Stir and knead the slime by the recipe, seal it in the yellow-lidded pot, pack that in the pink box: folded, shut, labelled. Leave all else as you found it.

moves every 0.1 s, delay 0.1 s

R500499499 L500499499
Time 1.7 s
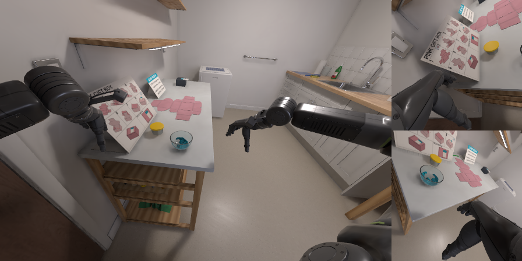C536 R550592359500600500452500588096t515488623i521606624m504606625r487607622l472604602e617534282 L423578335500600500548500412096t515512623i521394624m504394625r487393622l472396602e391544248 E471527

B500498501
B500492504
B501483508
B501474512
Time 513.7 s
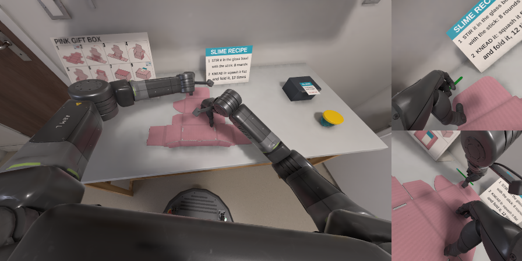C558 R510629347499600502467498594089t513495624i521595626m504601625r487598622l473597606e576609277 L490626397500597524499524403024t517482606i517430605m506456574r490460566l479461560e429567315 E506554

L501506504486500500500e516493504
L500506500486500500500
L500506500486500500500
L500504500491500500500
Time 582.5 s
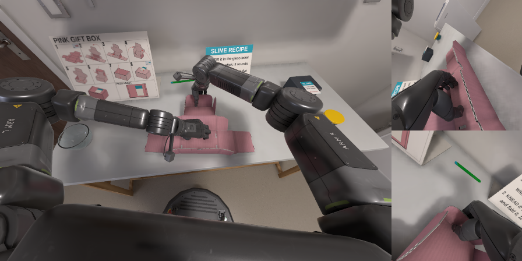C558 R496626362499595467484532593000t516545622i516557625m502555626r488553622l472551610e562568304 L496628316501595531401505489052t509481623i520414624m504413625r488412621l473410609e397560303 E506554

R500496484 Lt506504502
R500497489 Lt507506501i500506501
R500498494 Lt507508501i500505501
Lt508510501
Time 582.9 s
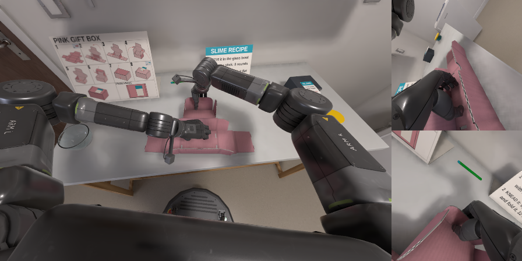C558 R496624356499594467484532593000t516546622i516557625m502555626r487553622l471551610e565568303 L496628316501595532401505490053t510482624i521416625m504413625r488412621l473410609e397560303 E506554

Rt503528484i504480491r501496499l500498499 Lt509512501i500503501
Lt510513501
R499501499500501499500i503481492 Lt511515501i500501501
Ri500482493 Lt511517500
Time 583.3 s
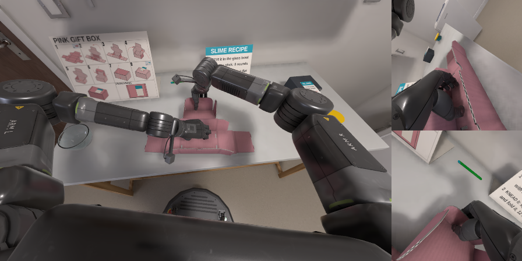C558 R496624356499594467484532593000t517545622i520557625m503555626r488553622l471551609e565568303 L496628316501595532401505490053t512483624i521417625m504413625r488412621l473410609e397560303 E506554

Ri499484493r500496498 Lt511519500i500500501
Rt501528484i497485494m502489495 Lt512520500i500499501
Ri498484493 Lt512519499i500498501
R499500499 Lt512519499i500497501
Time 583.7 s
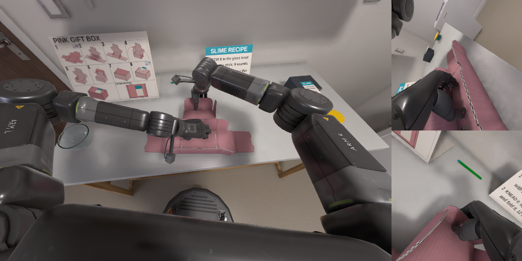C558 R496624356500594467484532593000t517545622i522558626m503555627r487553622l471551609e565568303 L496627317500595532401504490058t514488624i521417626m504413625r488412621l473410609e397560303 E506554

Lt512518499
Li500496500
hold
Li501495500
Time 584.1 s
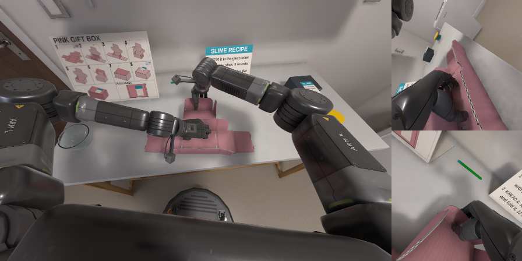C558 R496624356500594467484532593000t517545622i520558626m504555627r487553622l471551609e565568303 L496627317500595532401503490068t515497625i520416626m504413625r488412621l473410609e397559303 E506554

R499498502502501500500t501528484i500483493m501488494l502498499 Lt510509498i501495500
R498495507505501500500 Li501494500
R498493512507500500500 Lt510507499
R498493513508500500500i498484494l501497499 Lt509505499i501494500
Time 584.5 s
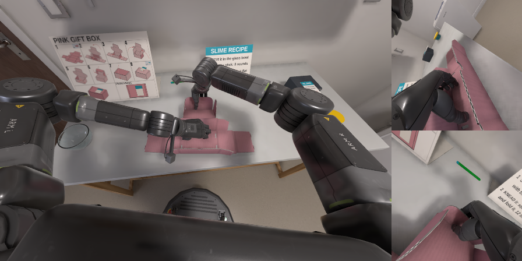C558 R496623358499596471485528595000t517545623i522557626m504555627r487553622l472551609e565567303 L496628317500595532401503490070t516499624i521415626m504413625r488412621l473410609e397559303 E506554

R498493515509500500500 Lt509504500
R498494517510500500500e499494502 Lt509504500
R498497518509500500500 Lt508503500i502494500
R499501516507501500500 Lt508502500
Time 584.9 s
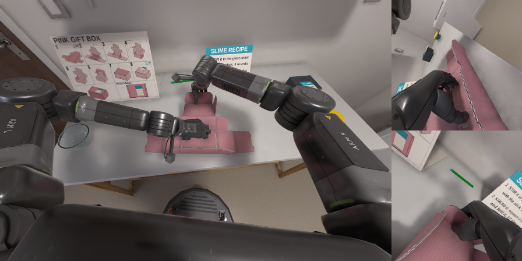C558 R496621365500599483484516597000t517545623i521557626m504555627r487553622l472551609e565565304 L496627317499595532401503489069t516497624i520414625m504413625r488412621l473410609e397559304 E506554

R499502512505501500500 Li502494500
Lt508501500
Lt508501500
Lt507500500
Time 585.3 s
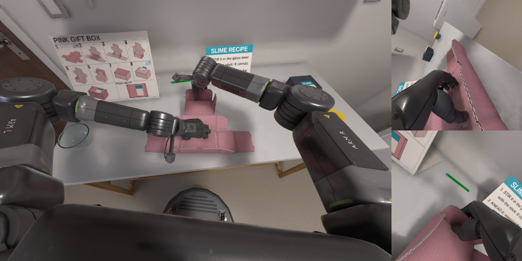C558 R497621369500599489485511598000t517545623i521557626m504555626r487553622l472551609e565566304 L496627317499595532401503489069t516497624i521413625m504413625r488412621l473410609e397559303 E506554

hold
L494505502t507506500i502487499m500494500r500494500l500495498
L492485503498498502500t507507500i502486499
L484469504495494500500i501488499e484473491
L471461505491488497500t497502500i499501500e471468479
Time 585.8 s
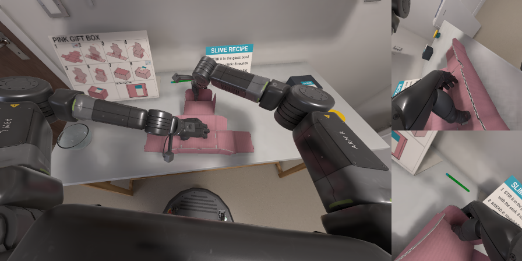C559 R496621369500599489485511598000t518545622i521558626m504554626r487552621l473550609e564566302 L493624317497595530401501487082t522501624i523401625m504408625r488407622l473406607e394553301 E506554

R499498499t501529483i499483492m500490495r500499500 L458466505486483496500t493498500i498506501
R498499501501499500500 L452471506484482496500i499507501
R498499505 L455476507485481496500
R499500509500498500500 L461482507488478497500
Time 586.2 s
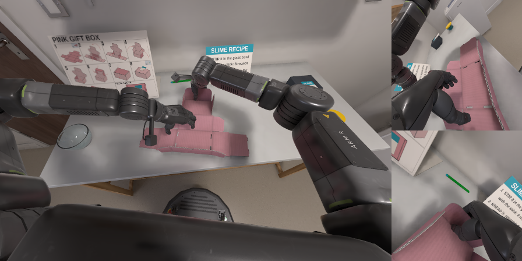C559 R496621370500599490484510598000t518545622i522558626m503554626r487552622l473550609e564566303 L476610319498599510407502464080t516501624i521405625m504407625r488407621l473405607e378545286 E506554

R498500511 L471490504492476498500
R498500513500498500500 L481495502496473499500
R498499513 L487499500499470500500e496502493
R498499512501499500500 L489501500501470500500e500500498
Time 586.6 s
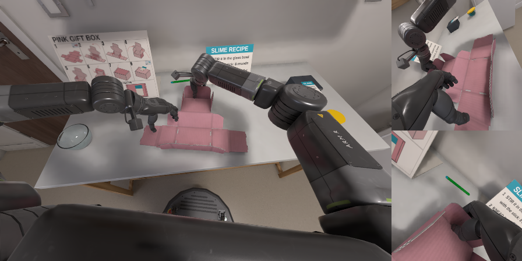C559 R495621374500599489482511598000t518546622i523558626m503554626r487552622l473550609e560566303 L465607320500600500422500437079t516501624i521406625m504407625r488407621l473405607e374545279 E506554

R498499509501499500500 L490502500501470500500e501501502
R499500506 L491504500500470500500
L492505500500471500500
R500499501 L492508500500473500500
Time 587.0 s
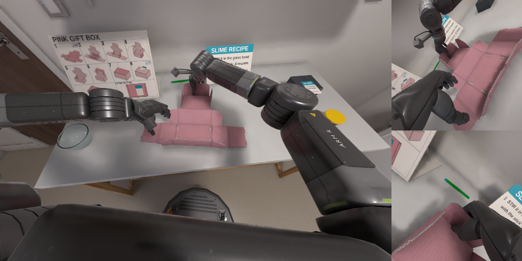C559 R494621378500599489480510597000t518546622i523558626m503554626r487552622l473550609e555565304 L461608320501600500456501410079t516500624i521406625m504407625r488407621l473405607e374546279 E506554

Rt499528483i498482493r501498499 L493520499500480501500
R501499499 L495537499500490501500
L498538499
L499521499
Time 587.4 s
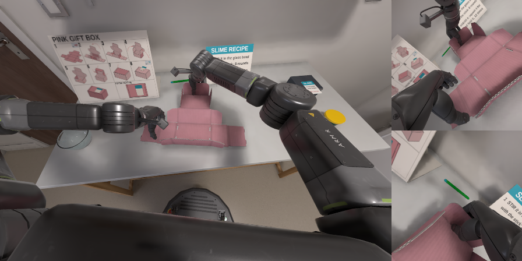C559 R493621379500599490480510598000t518546622i524558626m503554626r488552622l473550609e555565304 L457619321500600500483500401079t516500624i521406625m504407625r488407621l473405607e377553284 E506554

R501499499500499500500
hold
hold
L501499499
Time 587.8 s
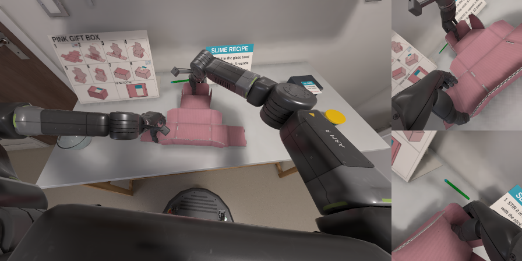C559 R494621379500599489480510597000t518546622i524558626m503554626r488552621l473550609e555565304 L457622321500600501483500401079t516500624i521406625m504407625r488407621l473405607e377554284 E506554

hold
hold
R500498497 L502499500
hold
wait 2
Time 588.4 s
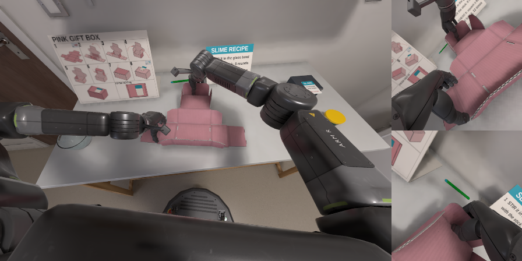C559 R493621378500599489480510597000t518546622i524558626m503554626r488552621l473550609e555565304 L457622321500600500483500401079t516500624i521406625m504407625r488407621l473405607e377554284 E506554

R501499499 L492502502501503500500
L485505506501506500500
Rt498528484m502490495l502499500 L483508507500506500500e486496481
L487509505500505500500
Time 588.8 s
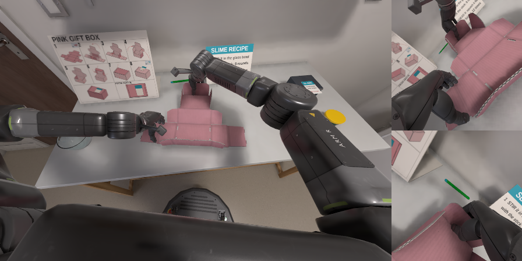C559 R493621378500599489480510597000t518546622i524558626m503554626r488552621l473550609e555565304 L453624323500600501478501403079t516500624i521406625m504407625r488407621l473405607e373553278 E506554

L492511503500503500500
L497512500
L500512500
L500514498t499499501
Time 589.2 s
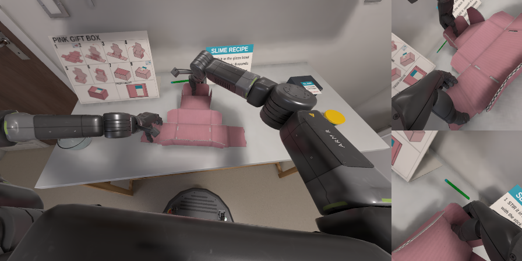C559 R494621379500599489480510597000t519546622i524558626m504554626r488552621l474550609e555565304 L450628325500600501474501403079t516501624i521406625m504408625r488407621l473405607e372554277 E506554

L499515497t500497501m500498501
L499515497m501497501
Lt500496501m501496502
Ri496481492m500491496l500499499 Lt500495501
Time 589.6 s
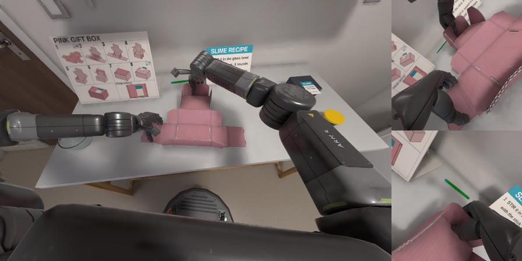C558 R493621379500599489480510597000t519546622i524558626m504554626r488552621l474550609e554566305 L450628326500600501474501403079t515502624i521407625m503409624r488407621l473405607e372555278 E506554

R500498500501501500500 Lm501495502
R499490498505503500500 Lt501494501m502494502
R498482495508505499500
R497478493510506499500m501490495 Lt501493501m502493502
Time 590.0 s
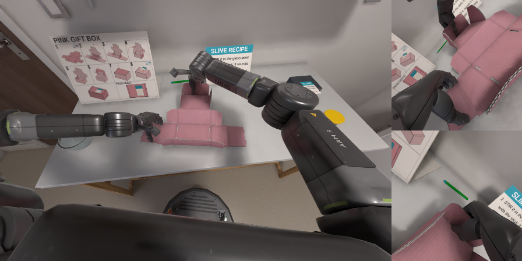C558 R493618378500600496483504598000t518546622i521558626m503554627r488552622l473551609e557564305 L450628326500600501474501403079t515502624i521407625m504409625r488407621l473405607e372555278 E506554

R497477493511506500500 Lm502492502
R498479491510504500500e513489500 Lt501492501
R498480489510502500500e513489500 Lm502492502
R498481488510501500500 Lt501492501m502491502
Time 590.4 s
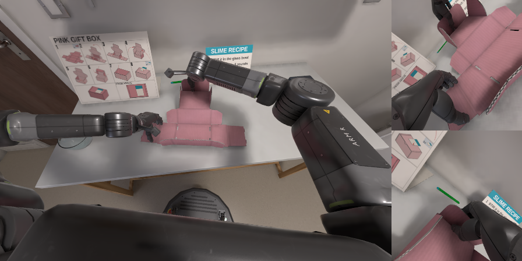C558 R492609375501599511488489599000t517545623i521557626m503554627r487553622l472551609e563561305 L450628326500600502475502403079t515502624i521407625m504409625r488407621l473405607e372555278 E506554

R499483488510501500500 Lt501491501
R498484488509501500500
R498485487509500500500 Lm502491502
R498487486509500500500 Lt501491501m502490502
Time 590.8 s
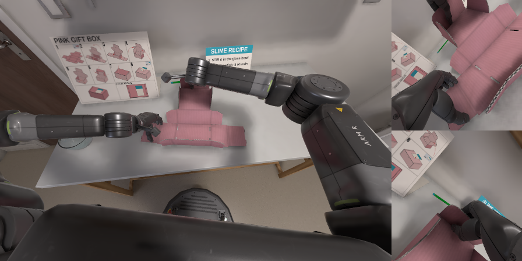C558 R492602370502597526488475596000t517545623i521557626m503554627r487553622l472551609e568559304 L450628326500600502475502403079t515501624i521407625m504408625r488407621l473405607e372555278 E506554

R499488486509501500500
R498488487508501500500 Lm501490501
R498488487508500500500e504495500 Lt501491501
R499489486509500500500e504495500 Lt501490501m501490501
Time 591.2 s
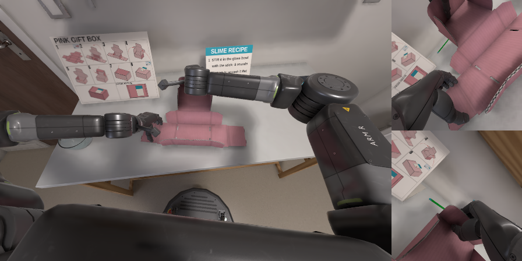C558 R491596364502592538488462592000t517545623i521557626m503554627r487553622l472551609e570557304 L450628326500600502475502403078t515501624i521407625m504408625r488407621l473405607e372555278 E506554

R499491484509500500500 Lm502489501
R498492483509501500500
R498492482509501500500
R498493483509500500500
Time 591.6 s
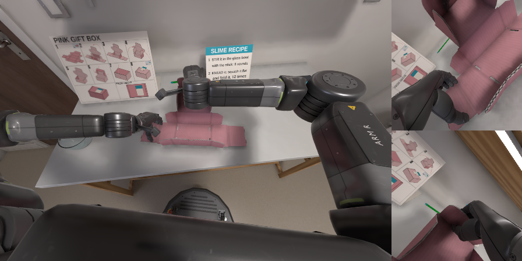C558 R491591357503586551488450586000t517545623i521557626m503555627r487553622l472551609e572557304 L450628325500600502475502403078t515500624i521407625m504407625r488407621l473405607e372555278 E506554

R498493483509500499500
R498495483508500499500t500530483i499483493r500498499e496499501 Lt502490501
R498497483508500500500e495499501
R498498482508500500500
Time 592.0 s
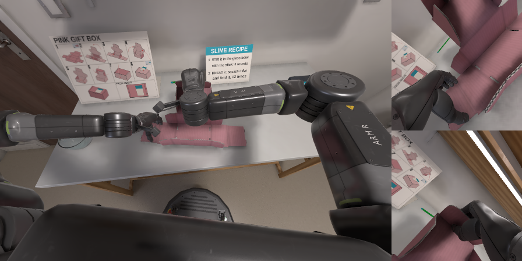C558 R491588350504578562487439578000t517545623i523557626m503555627r487553622l473551609e571556304 L450628325500600502475502403078t515500624i521407625m504407625r488407621l473405607e372555278 E506554

R498499482507500500500 Lm502489501
R498499482507500500500
R498499483507500500500
R498500482505501500500e490502502
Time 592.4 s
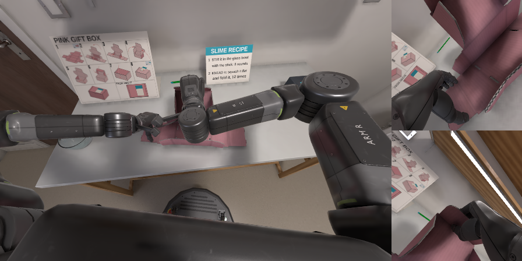C558 R490586343504570571487430570000t517545623i523557626m503555627r487553622l473551609e569558305 L450628326500600502475502403078t515500624i521407625m504407625r488407621l473405607e372555279 E506554

R498501480e490501502
R498502478
R498502480 Lm501489500
R499502487
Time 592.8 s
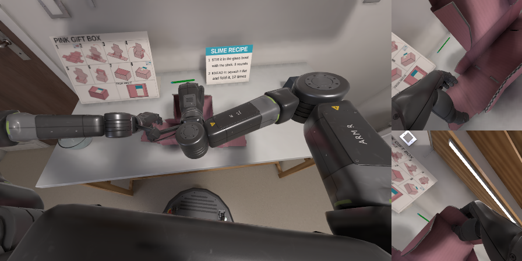C558 R490586334504569573488428569000t517545623i523557626m503555627r487553622l473551609e566559305 L450628326500600502474502403078t515500624i521407625m504407625r488407621l473405607e372555279 E506554

hold
R500502502
Lt503491501m501492501
R499502501499499499500 L499515500500500499500
R499505497499496496500 L498515500499500494500m501493501
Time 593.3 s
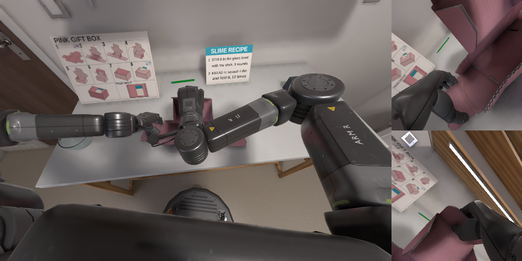C558 R490586332504569572487429569000t517545623i523557626m503555627r487553622l473551609e565559305 L450628326500600501474501403079t514500624i521407625m504404625r488407621l473405607e372555279 E506554

R498507494499494494500 L497515500498500488500
R498509491499495495500 L496515500497500486500
R498510491 L496515500497500486500t504490502m501494502
R499514494t500530482i497481492l499500500e497505501 L498516500498500490500
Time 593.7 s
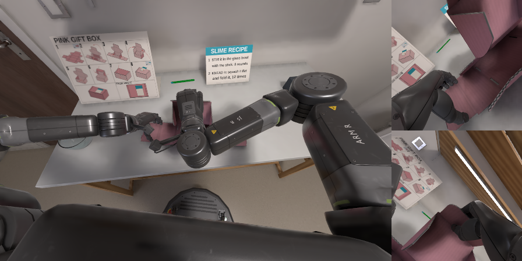C558 R489588329504569572479430568000t518545623i523558626m504554627r487552621l473549609e565559305 L450628326515599499474503403079t514500624i521407625m504404625r488407621l473405607e368555271 E506554

R500516500e497505500 Lm501495502
R501518507 Lt502494501i500501500m500496501
R501522511 Lt501492500i500504500m500501500
R500522512497499499500t500528483i497479491m501488494 Lt500486500i499507501m500503500
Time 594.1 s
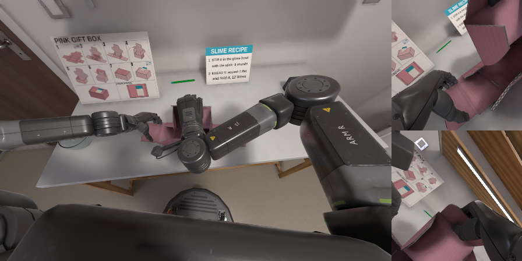C558 R489592329505568573479429567000t517547622i523560626m503556627r487553622l472550609e565561305 L449628326520598498474503403079t515500625i521407625m504405625r488407621l473405607e367555270 E506554

R498521510495498499500t502525486m501486493r501495498 Lt501479500i499510501m500505500
R497520508 L500516498t501481501i500505501
R496520505495499499500 Lt501485501i501500500m500503501
R496517502495499499500 Lt501489501i500496499
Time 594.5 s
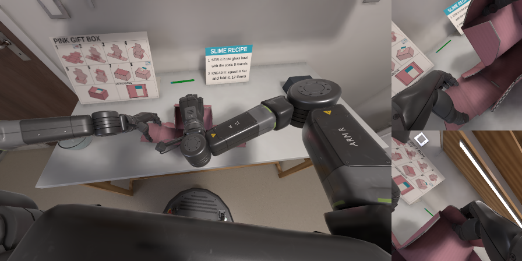C558 R490597334505569572479430568000t517547622i522561627m501556627r487553622l472550609e567563304 L449628326520598497474503403075t514501624i521416626m504406624r488407621l473405607e367555270 E506554

Lt502492501i500495499m500502501
Lt503493501i500496500
Lt503494501i500497500
Lt503494501i500498500m500500502
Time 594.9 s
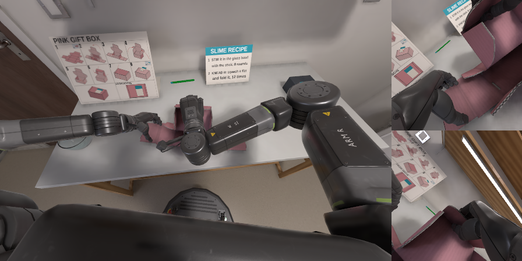C558 R490599334505570571479431570000t517547622i522561627m501556627r487552621l472550609e567563304 L450628326520598497473502404079t512502624i521410626m504407624r488407621l473405607e367554270 E506554

Lt502495501i500498500
hold
Lt502495501
hold
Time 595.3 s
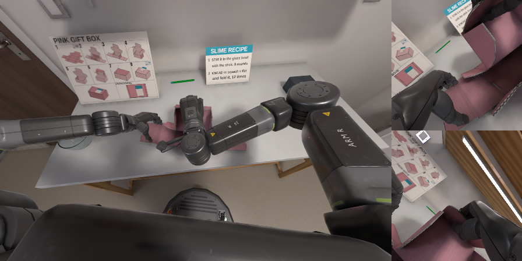C558 R490599334505571571479432570000t517547622i522561627m501556627r487552621l472550609e567563304 L450628326520598497473503404080t513503624i521408626m505408624r488407621l473405607e367555270 E506554

hold
Lt502494501
hold
hold
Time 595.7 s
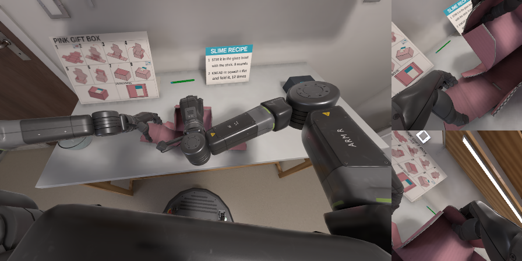C558 R490599334505571571479432570000t517547622i522561627m501556627r487552621l472550609e567563304 L450628326520598497474503404080t513503624i521408626m505408624r488407621l473405607e367555269 E506554

hold
hold
hold
hold
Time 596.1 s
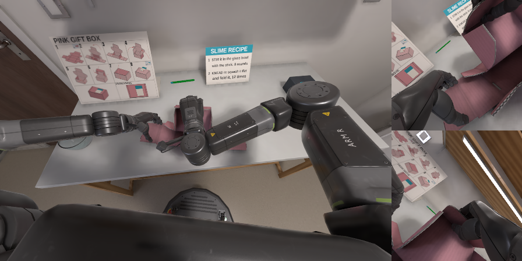C558 R490599334505571571479432570000t517547622i522560626m501555626r487552621l472550609e567564304 L450628326520598498474503404080t513503624i521408626m505408624r488407621l473405607e367555270 E506554

Lt502495501
hold
hold
hold
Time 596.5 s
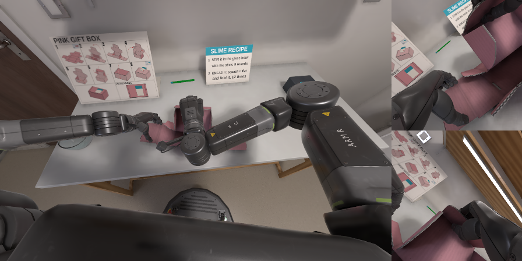C558 R490599334505571570479432570000t517547622i522560626m501555626r487552621l472550609e567564304 L450628326520598498474503404080t513503624i521408626m505408624r488407621l473405607e367555270 E506554

hold
hold
Rt502526485
hold
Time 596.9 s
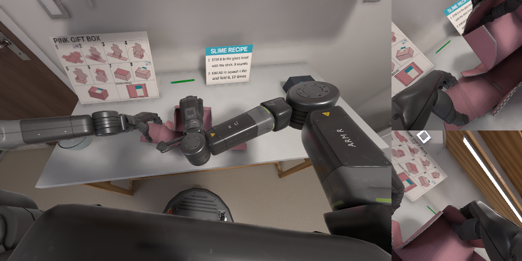C558 R490599334505571570479432570000t517547622i522560626m501555626r487552621l472550609e567564304 L450628326520598498474503404080t513503624i521408626m505408624r488407621l473405607e367555270 E506554

hold
hold
hold
hold
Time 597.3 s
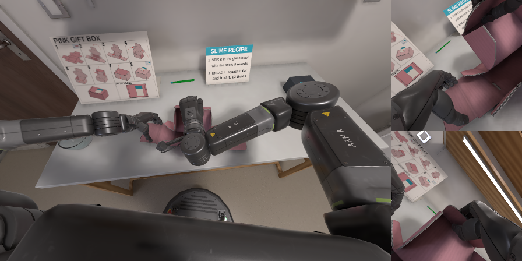C558 R490599334505571570479432570000t517547622i522560626m501555626r487552621l472550609e567564304 L450628326520598497474503404080t513503624i521408626m505408624r488407621l473405607e367555270 E506554

hold
hold
hold
hold
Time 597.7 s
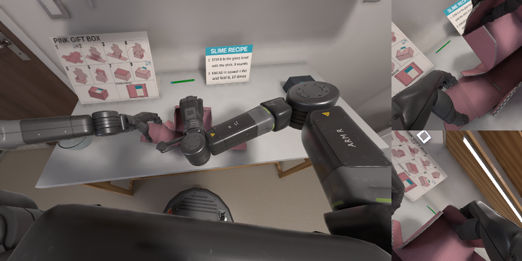C558 R490599334505571570479432570000t517547622i522560626m501555626r487552621l472550609e567564304 L450628326520598497474503404080t513503624i521408626m505408624r488407621l473405607e367555270 E506554

hold
hold
hold
hold
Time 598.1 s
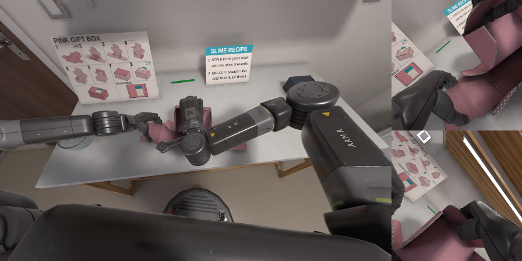C558 R490599334505571570479432570000t517547622i522560626m501555626r487552621l472550609e567564304 L450628326520598497474503404080t513503624i521408626m505408624r488407621l473405607e367555270 E506554

hold
hold
R497506497
R496508495e494503500
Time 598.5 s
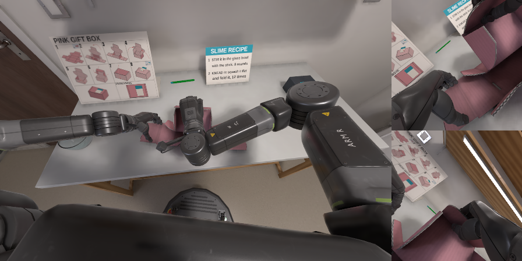C558 R490599334505571570479432570000t517547622i522560626m501555626r487552621l472550609e567564304 L450628326520598497474503404080t513503624i521408626m505408624r488407621l473405607e367555270 E506554

R496509493498500500500e493504501
R495511492498500500500e492506500
R495512492498500500500
R495511492
